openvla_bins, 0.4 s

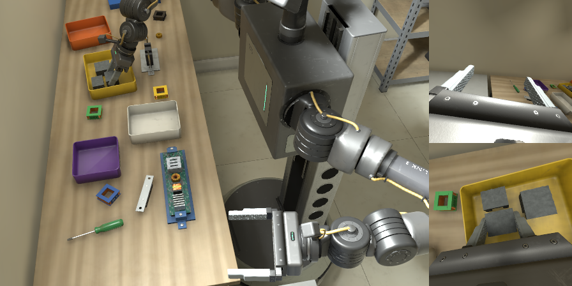R -385 -244 1548, -51 67 53, -30 -72 63, 55. L 38 189 787, -100 3 8, 4 -75 66, 110. Base. Camera 1049, -1 -65 -76

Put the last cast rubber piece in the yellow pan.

129 132 133 128 127 129 157 128 128 128 128 128 128 255 128 128 128
